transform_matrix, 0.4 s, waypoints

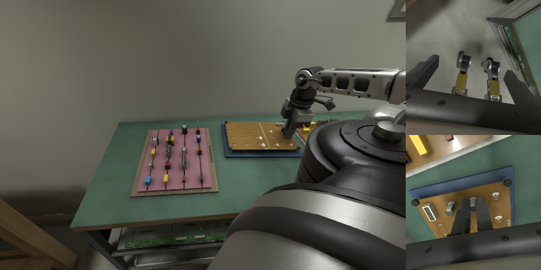R 176 -645 867, 0 0 -100, -64 77 0, 11. L 388 112 1022, 0 0 -100, 0 -100 0, 110. Base. Head -50 40. Camera 95 -66 1274, 49 -59 -64, -77 -64 0
right matrix: -0.766 -0.643 0.001 0.176 -0.643 0.766 0.000 -0.645 -0.001 0.000 -1.000 0.867; gripper: 0.011
left matrix: 1.000 0.002 0.000 0.388 0.002 -1.000 0.001 0.112 0.000 -0.001 -1.000 1.022; gripper: 0.110
base: 0.000 0.000 0.000
head: -0.874 0.691

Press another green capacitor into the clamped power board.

right matrix: -0.758 -0.652 0.002 0.176 -0.652 0.758 0.000 -0.645 -0.002 -0.002 -1.000 0.872; gripper: 0.026
left matrix: 1.000 0.002 0.000 0.388 0.002 -1.000 0.000 0.113 0.000 0.000 -1.000 1.022
